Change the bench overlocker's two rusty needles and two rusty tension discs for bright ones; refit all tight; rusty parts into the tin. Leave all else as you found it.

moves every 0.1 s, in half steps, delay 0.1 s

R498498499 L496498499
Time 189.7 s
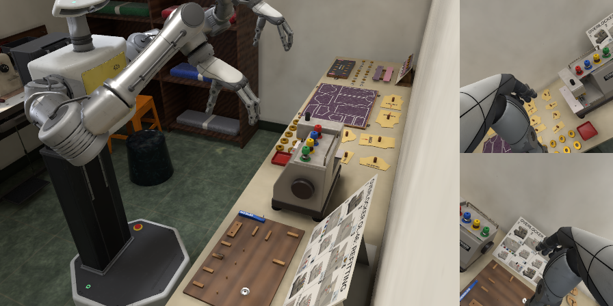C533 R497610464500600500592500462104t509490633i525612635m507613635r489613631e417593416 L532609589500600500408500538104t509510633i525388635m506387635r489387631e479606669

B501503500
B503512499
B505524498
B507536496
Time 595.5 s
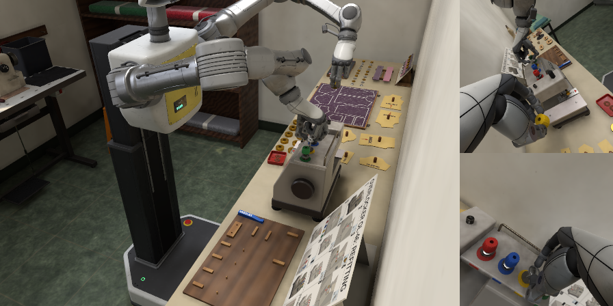C533 R555656503500600500590500457006t517536622i519567624m507548568r488546561e491571444 L590641574500600500532500595013t516466634i526433634m507439635r489453560e545571658

R499500498 Lt495487496
R499500496 Lt495487496
Lt495487496
Lt495487496
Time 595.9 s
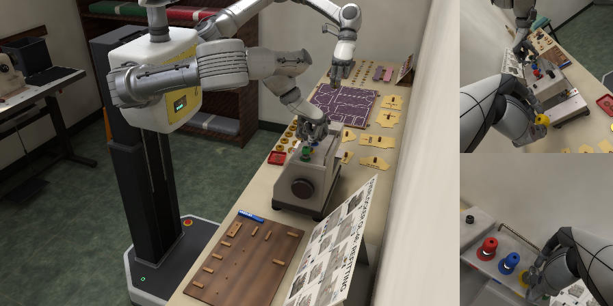C533 R555657502500600500590500457006t517536622i519567624m507548568r488546561e491571444 L590641574500600500532500595013t516466634i526433634m507439635r489453560e545571658

R494500500 Lt495487496
Lt495487496
R496500501 Lt495487496
R498500501 Lt495487496
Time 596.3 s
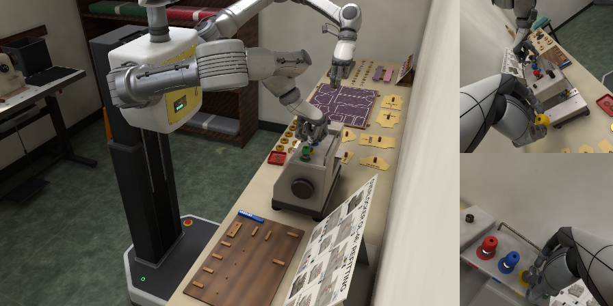C533 R555657502500600500590500457006t517536622i518567624m507548568r488546561e491571444 L590641574500600500532500595013t516466634i526433634m507439635r489453560e545571658

Lt495487496
Lt495487496
R498502501 Lt495487496
Lt495487496
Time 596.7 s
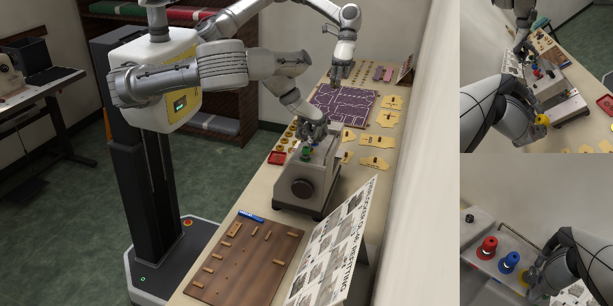C533 R555657502500600500590500457006t517536622i518567624m507548568r488546561e492571444 L590641574500600500532500595013t516466634i526433634m507439635r489453560e545571658

Lt495487496
Rt501511496 Lt495487496
Rt501511496 Lt495487496
R498500499t501511496 Lt495487496
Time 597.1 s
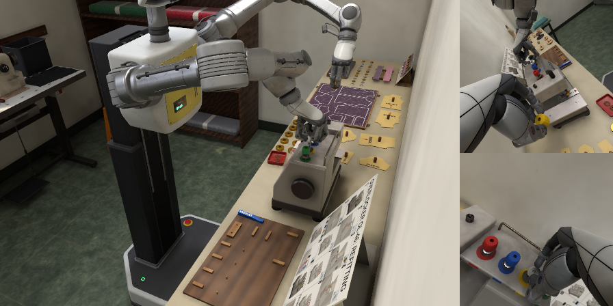C533 R555657502500600500590500457006t517536622i518567624m507548568r488546561e492572444 L590641574500600500532500595013t516466634i526433634m507439635r489453560e545571658

R498504499t501511496 Lt495487496
R498508499t501511496 Lt495487496
R498516501t501512496 Lt495487496
R498522501t501512496 Lt495487496
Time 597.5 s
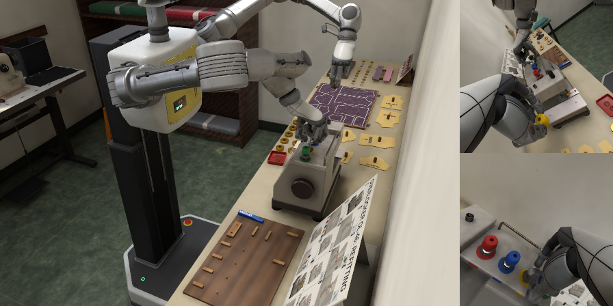C533 R555659502500600500590500457006t517536622i518567624m507548568r488546561e492573444 L590641574500600500532500595013t516466634i526433634m507439635r489453560e545571658

R498520501t501512496 Lt495487496
R496518501t501512496 Lt495487496
R496512501t501512496 Lt495487496
Rt501512496 Lt495487496
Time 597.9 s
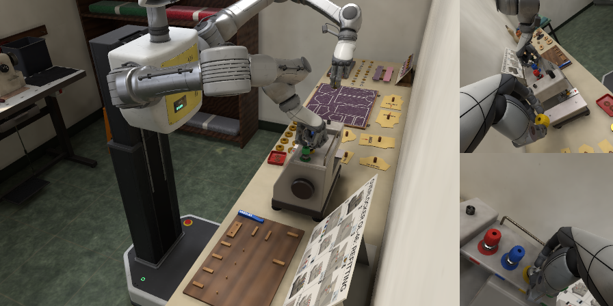C533 R555663502500600500590500457006t517536623i518567624m507548568r488546561e493575444 L590641574500600500532500595013t516466634i526433634m507439635r489453560e545571658

Rt501511496i502490496 Lt495487496
Rt501512495i502489495 Lt495487496
Rt501509497i501491497 Lt495487496
Rt500503499i500497499 Lt495487496
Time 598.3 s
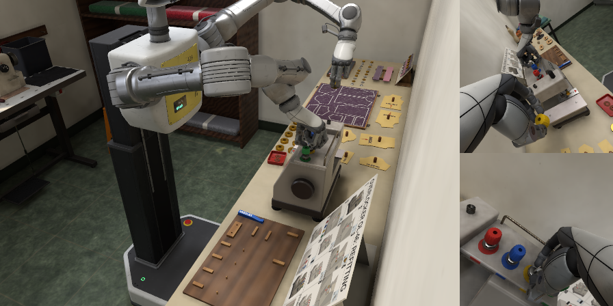C533 R555663502500600500590500457006t517536623i519567624m507548568r488546561e493575444 L590641574500600500532500595013t516466634i526433634m507439635r489453560e545571658

Rt500499500i500501500 Lt495487496
Lt495487496
Rt500498500i500502500 Lt495487496
Rt499496500i499503500m500499503r500499502 Lt495487496
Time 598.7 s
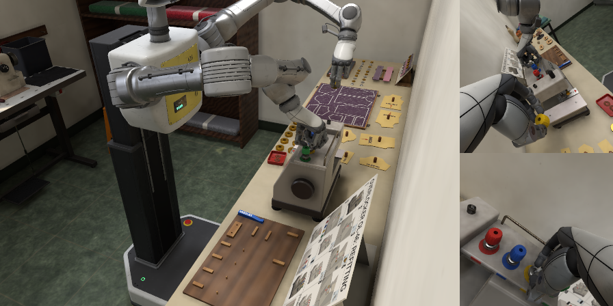C533 R555663503500600500590500457007t517535623i518568624m507548568r488546561e493575444 L590641574500600500532500595013t516466634i526433634m507439635r489453560e545571658

Rt499494500i499506500m500499506r500499505 Lt495486496
Rt499492500i499507500m500499509r501497507 Lt495486496
Ri499504500m500499508r501498507 Lt495487496
Rm500500506r501499505 Lt495487496
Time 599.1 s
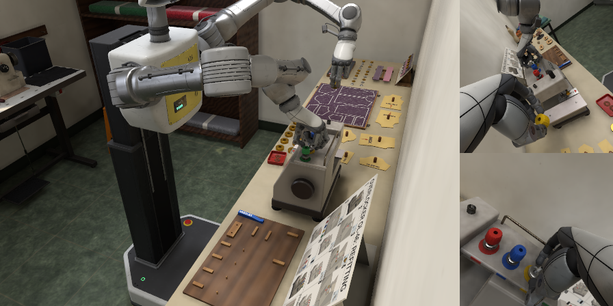C533 R555663502500600500590500457018t516527623i517575624m507547576r489543567e493575444 L590641574500600500532500595013t516466634i526433634m507439635r489453560e545571658

Rr500500504 Lt495487496
Rm500501502 Lt495487496
Rm500500501 Lt495487496
Lt495486496
Lt495486496
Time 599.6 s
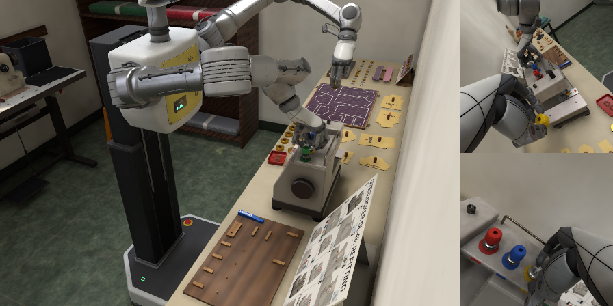C533 R555663502500600500590500457019t516526623i517575624m507547580r489543571e493575444 L590641574500600500532500595013t516466634i526433634m507439635r489453560e545571658

R498496499 Lt495487496
R498482499 Lt495487496
R498466501 Lt495486496
R496456501 Lt495486496
R496456499 Lt495486496
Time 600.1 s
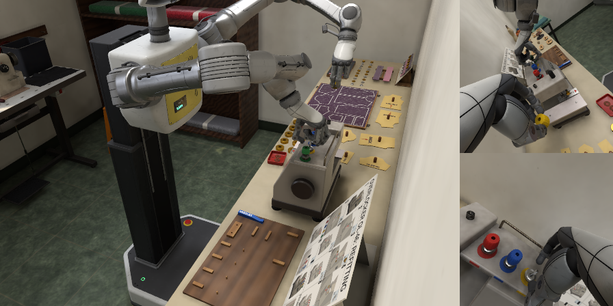C533 R555657503500600500590500457019t516526623i517575624m507547580r489543571e492572444 L590641574500600500532500595013t516466634i526433634m507439635r489453560e545571658

R498456499 Lt495486495
R498460499 Lt495486495
R498476499 Lt495486495
R498490499 Lt495487496
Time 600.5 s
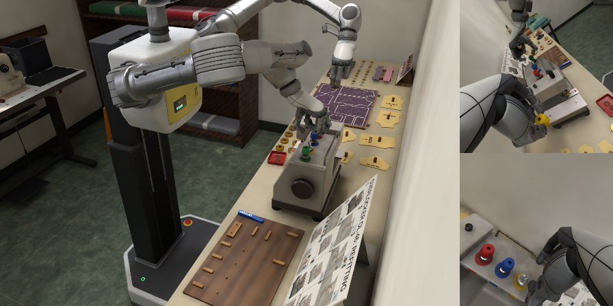C533 R555650503500600500590500457019t516526623i517575624m507547580r489543571e489568444 L590641574500600500532500595013t516465634i526433634m507439635r489453560e545571658

Lt495487496
Lt495487496
Lt495487496
Rt499498503i500505504m500500505 Lt495487496
Rt497488509i502517510m499505524 Lt495487496
Rt495475512i505529512m498530547 Lt495487496
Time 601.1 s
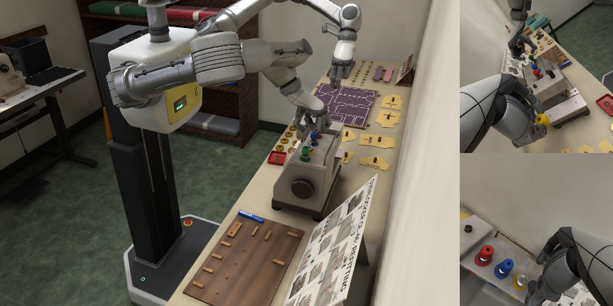C533 R555649503500600500590500457021t515525624i517578626m507547583r489543571e489568444 L590641574500600500532500595013t516465634i526433634m507439635r489453560e545571658

Rt494470508i505527507m498557548 Lt495487496
Rt496475502i506519501m499555532 Lt495487496
Ri505509498m503539509 Lt495487496
Rm502517500 Lt495487496
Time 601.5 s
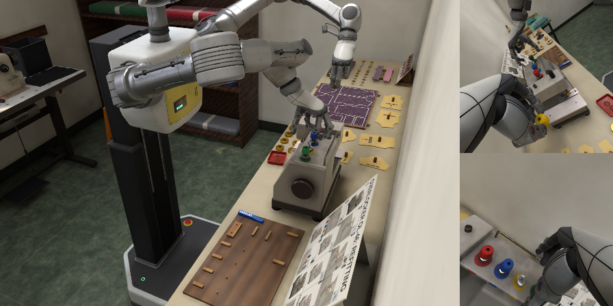C533 R555649503500600500590500457096t509493634i523609636m505601636r489543571e489568444 L590641574500600500532500595013t516465634i526433634m507439635r489453560e545571658

Lt495487496
R499498502t500502501i500497501m500499500 Lt495487496
R509498516t501506501i500493501m500493500 Lt495487496
R519498532t501509501i500489501m500490500 Lt495487496
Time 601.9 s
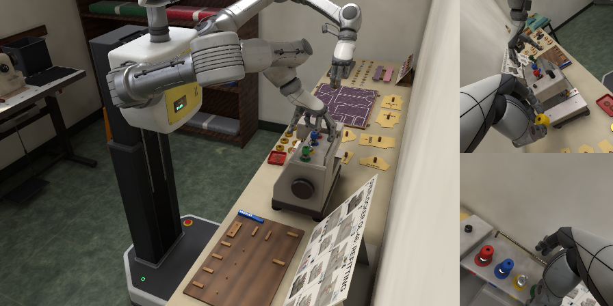C533 R556649503500600500590500457104t509491633i526611635m506610635r489543571e490568445 L590641574500600500532500595013t516465634i526433634m507439635r489453560e545571658

R524496541t502509500i500489500m500489500 Lt495487496
R526496543i500490500m500489500 Lt495487496
R524496543i500490500m500489500e531502545 Lt495487496
R524496541t501502499i500490500m500489500 Lt495487496
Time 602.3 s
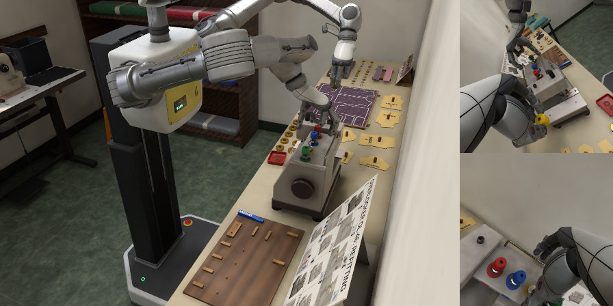C533 R562649512500600500590500457079t511502635i526597636m506597635r489543571e497568454 L590641574500600500532500595013t516465634i526433634m507439635r489453560e545571658

R524496541t501506500i500490500m500489500 Lt495487496
R524496541t501509500i500490500m500489500 Lt495487496
R524496543t502510500i500490500m500488500 Lt495487496
R526496543t502510500i500489500m500488500 Lt495487496
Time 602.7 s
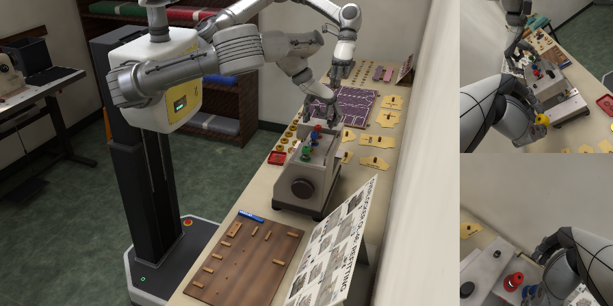C533 R568649521499600500590501457059t512508634i526584636m506583635r489543571e502569462 L590641574500600500532500595013t516465634i526433634m507439635r489453560e545571658

R526496541t502510500i500494500m500495500 Lt495487496
R524498541t502511500i500494500m500495500 Lt495487496
R524498541499500498500t502511500i500495500 Lt495487496
R521496538t502511500 Lt495487496
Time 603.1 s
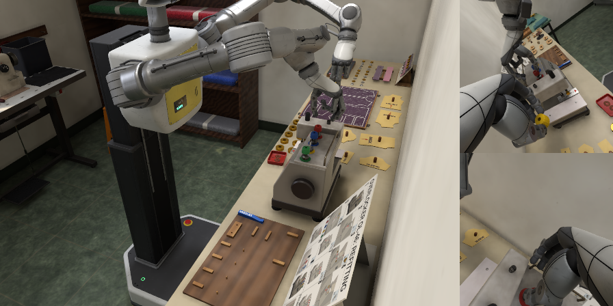C533 R574648531499600500590501457038t514521634i526575636m506574636r489543571e507571472 L590641574500600500532500595013t516465634i526433634m507439635r489453560e545571658

R511496524t500503499i500495499m500496499r500500499 Lt495487496
Rt500499500i500499500m500499500r500501500 Lt495487496
Rt500501500r500500501 Lt495487496
R497498497i500500499m500499500r500500501 Lt495487496
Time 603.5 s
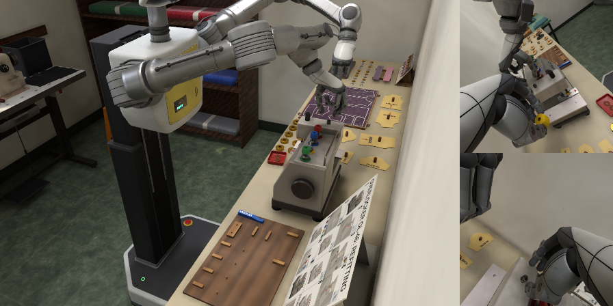C533 R577648535500600500590500457029t515526634i526570636m506571635r489544571e508572475 L590641574500600500532500595013t516465634i526433634m507439635r489453560e545571658

R498502499t500501500i500501500m500501500 Lt495487496
R498518499t500502500 Lt495487496
R499536498 Lt495487496
R499540498 Lt495487496
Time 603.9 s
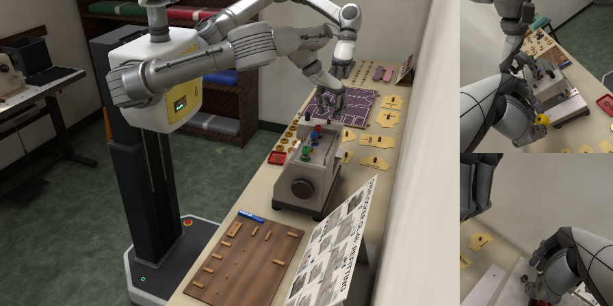C533 R577651535500600500590500457028t515528634i526572636m506572635r489544572e509574475 L590641574500600500532500595013t516465634i526433634m507439635r489453560e545571658

R497532497 Lt495487496
R495516497 Lt495487496
Lt495487496
Lt495487496
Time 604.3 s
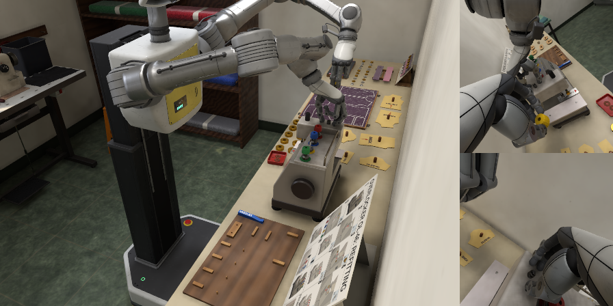C533 R577657535500600500590500457027t515529634i526572636m506572635r489544572e510576475 L590641574500600500532500595013t516465634i526433634m507439635r489453560e545571658

Lt495487496
Rt500501500i500497500m500498500 Lt495487496
Rt501504500i500494500m500495500 Lt495487496
Ri500494500 Lt495487496
Rt501504501i500494500m500495500 Lt495487496
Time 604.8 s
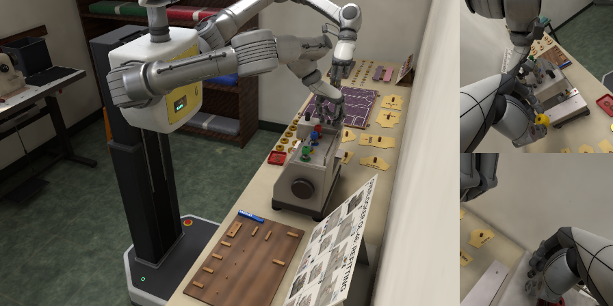C533 R577657535500600500590500457021t515531634i526568636m506569635r489544572e510576475 L590641574500600500532500595013t516465634i526433634m507439635r489453560e545571658

Rt500503501i500494500m500495500 Lt495487496
Rt501504500i500494500m500495500 Lt495487496
Rt501506500i500493500m500495500 Lt495487496
Rt501506500i500493500m500495500 Lt495487496
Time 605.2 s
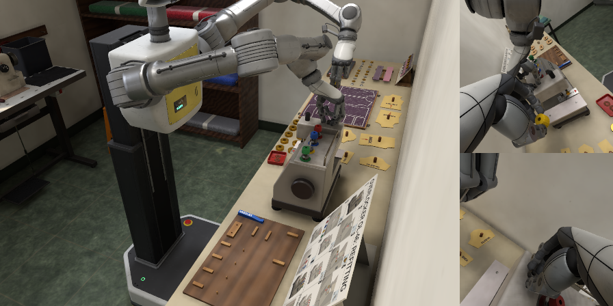C533 R577657535500600500590500457010t516536635i526561636m506563636r489544572e510576475 L590641574500600500532500595013t516465634i526433634m507439635r489453560e545571658

Rt501505500i500494499m500495500 Lt495487496
Rt500500499i499498499m500495500 Lt495487496
Rt501506498i499495498m500499499r500500499 Lt495487496
Rt501512496i498493498m500498498r500500497 Lt495487496
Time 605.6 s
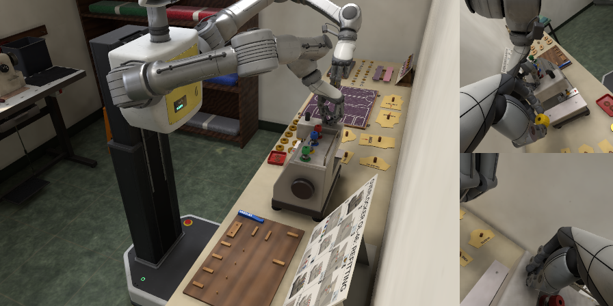C533 R577657535500600500590500457005t516537635i526558636m506558636r489544572e510576475 L590641574500600500532500595013t516465634i526433634m507439635r489453560e545571658

Rt502515496i498492498m500498498 Lt495487496
Rt501513497m500496498r500500497 Lt495487496
Rt501511497r500500497 Lt495487496
Rt501511497i498491497r500500497 Lt495487496
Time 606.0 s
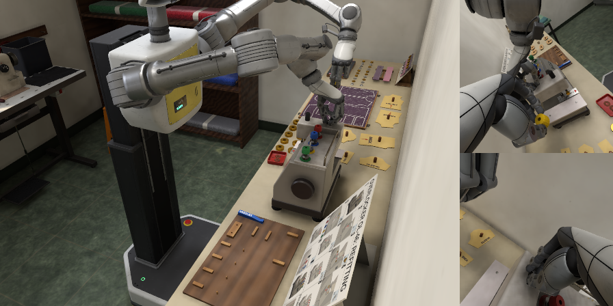C533 R577657535500600500590500457003t517540635i526558637m507559635r489544568e510576475 L590641574500600500532500595013t516465634i526433634m507439635r489453560e545571658

Rt501511497r500500497 Lt495487496
Rt501511496r500500497 Lt495487496
Rt501511496r500501497 Lt495487496
R498496499t501512496r500501497 Lt495487496
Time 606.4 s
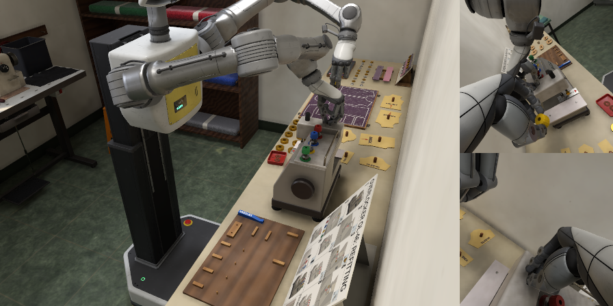C533 R577657535500600500590500457002t517539635i527557637m507559635r489544565e510576475 L590641574500600500532500595013t516465634i526433634m507439635r489453560e545571658

R496478499t501511497r500501497 Lt495487496
R492460492t501511497 Lt495487496
R477462469 Lt495487496
R462476444t501512496r500502499 Lt495487496
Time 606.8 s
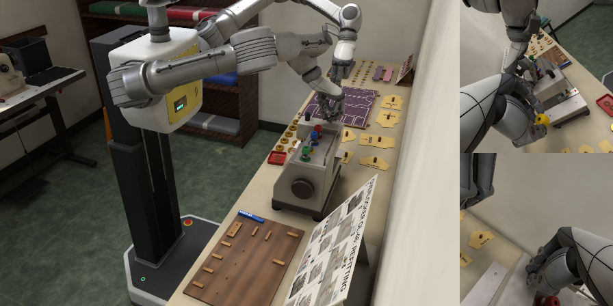C533 R576652533500600500590500457002t517539635i527557637m507559635r489545561e508572472 L590641574500600500532500595013t516465634i526433634m507439635r489453560e545571658

R451490426 Lt495487496i499507498
R447496419t501513496 Lt495487496
R444498418t501514495i497491496m500495497 Lt495487496
R445498420t501516495i496490496m500494497 Lt495487496
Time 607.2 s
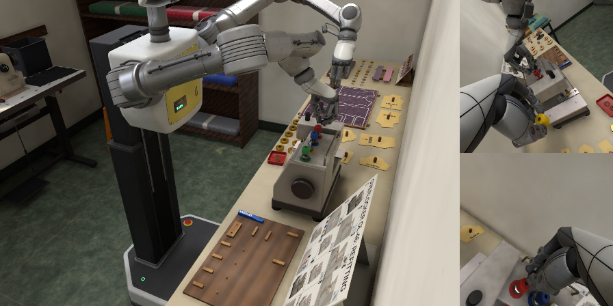C533 R566650518501600500590499457002t517540635i527557637m507559635r489547560e499569456 L590641573500600500532500595013t516465634i526433635m507439635r489453560e545571658

R449500427t502516495 Lt495487496
R454504436t501515495 Lt495487496
R470514458t501515495 Lt495487496
R487520483t501514495i498490496m499495497 Lt495487496
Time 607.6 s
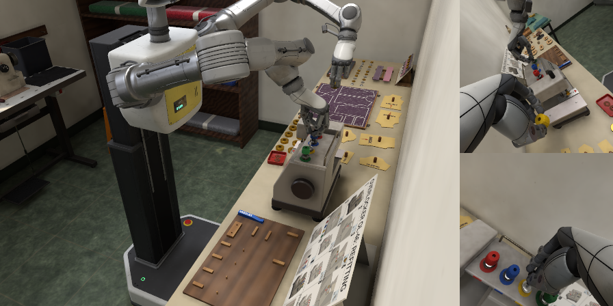C533 R556650503501600500590499457002t517540635i526558637m507559635r489547560e490568444 L590641574500600500532500595013t516465634i526433635m507439635r489453560e545571658

R497514497t501512496m499496498 Lt495487496
Rt501511496i498491497 Lt495487496
Rt501511497 Lt495487496
R496498499t501511497 Lt495487496
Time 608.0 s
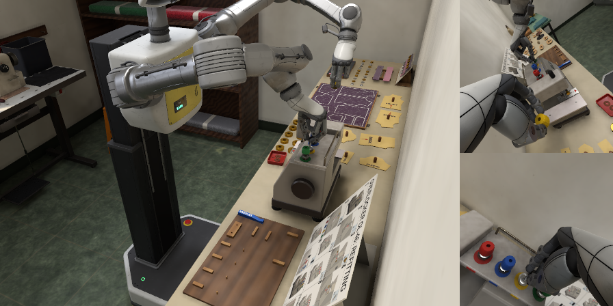C533 R556653502500600500590500457002t517540634i527557636m506558635r489547560e490569444 L590641574500600500532500595013t516465634i526433635m507439635r489453560e545571658

Rt501511497 Lt495487496
Rt501511496 Lt495487496
R498502501t501511496m500497499 Lt495487496
R496506501t501511496 Lt495487496
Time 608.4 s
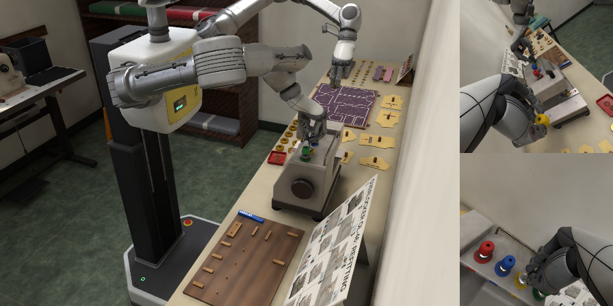C533 R555653502500600500590500457002t517540635i527557636m506558635r489547560e490570444 L590641574500600500532500595013t516465634i526433635m507439635r489453560e545571658

R494508500t501511497 Lt495487496
R496510499t501511497m500496498 Lt495487496
R496508499t501511497 Lt495487496
Rt501511497 Lt495487496
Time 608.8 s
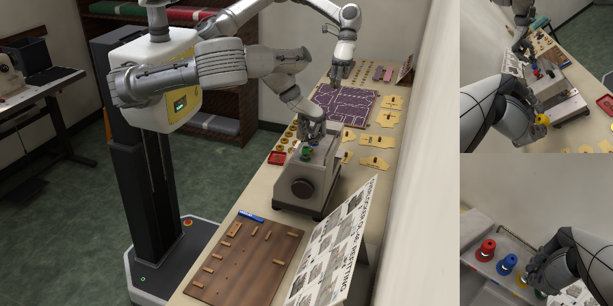C533 R555655502500600500590500457002t517540635i527557637m506559635r489547560e491571444 L590641574500600500532500595013t516465634i526433635m507439635r489453560e545571658

Rt501511496 Lt495487496
Rt501511496 Lt495487496
Rt501511496 Lt495487496
R498502499t500511496 Lt495487496
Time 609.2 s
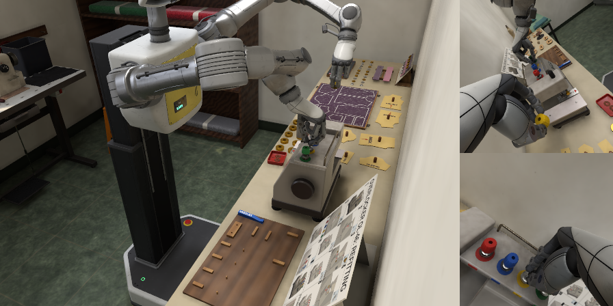C533 R555656502500600500590500457002t517540634i527557637m506559635r489547560e491571444 L590641574500600500532500595013t516465634i526433635m507439635r489453560e545571658

R498510499t500512496i497490496 Lt495487496
R496514499t500512496 Lt495487496
R496516499t500512496 Lt495487496
R496512499t500512497i497491497 Lt495487496
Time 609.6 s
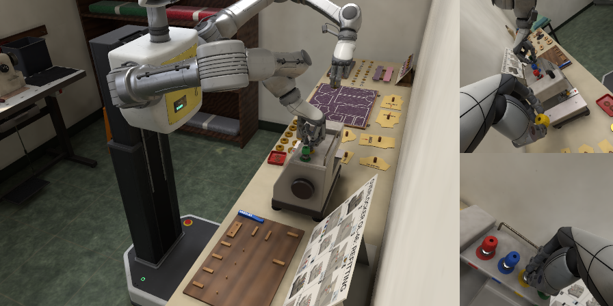C533 R555658502500600500590500457002t517540634i527557636m506559635r489547560e492572444 L590641574500600500532500595013t516465634i526433635m507439635r489453560e545571658

Rt500512496m500495498 Lt495487496
Rt500512496 Lt495487496
Rt500512496 Lt495487496
Rt500512496 Lt495487496
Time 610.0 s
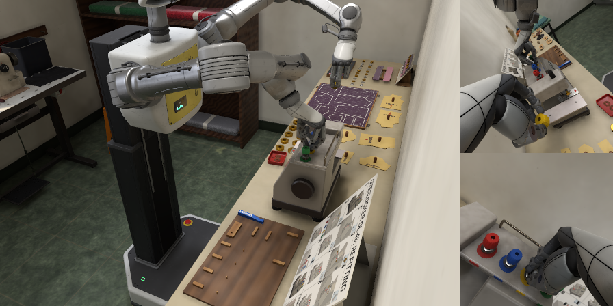C533 R555659502500600500590500457002t517540634i527557637m506559635r489547560e492573444 L590641574500600500532500595013t516465634i526433635m507439635r489453560e545571658

Rt500506498i498495498m500497499 Lt495487496
Rt500499500i500499500m500499500 Lt495487496
Ri500501500m500501500 Lt495487496
Lt495487496
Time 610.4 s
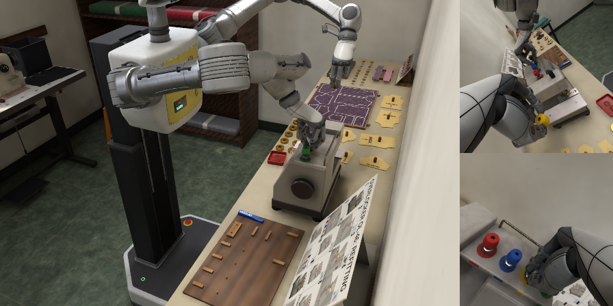C533 R555659502500600500590500457004t517539635i527558637m507559636r489547560e492573444 L590641574500600500532500595013t516465634i526433635m507439635r489453560e545571658

Rt500500499i499501500m500502500 Lt495487496
R498500499t500499500i499501500 Lt495487496
Rt499495500i500505499m500505500 Lt495487496
Rt499492500i499511498m500509499r500498505 Lt495487496
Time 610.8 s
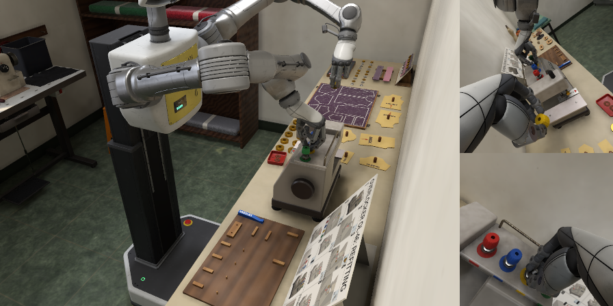C533 R555659502500600500590500457007t516538634i527560637m507561636r489547560e492573444 L590641574500600500532500595013t516465634i526433635m507439635r489453560e545571658

Rt499492500i500515497m500509500r500497507 Lt495487496
Rt499495500i499509499r500497507 Lt495487496
Rt500499500i499502500r500499506 Lt495487496
Ri499498501 Lt495487496
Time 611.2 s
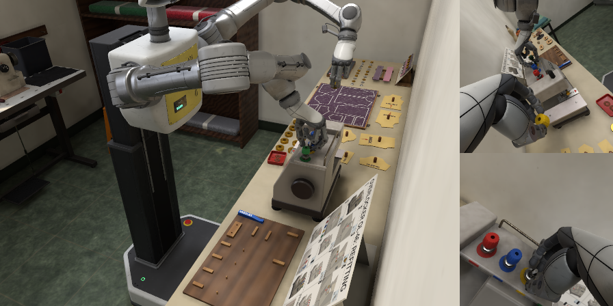C533 R555659502500600500590500457026t515530634i526573635m507571635r489544567e492573444 L590641574500600500532500595013t516465634i526433635m507439635r489453560e545571658

Rr500500503 Lt495487496
Lt495487496
Lt495487496
Lt495487496
Lt495487496
R498488499 Lt495487496
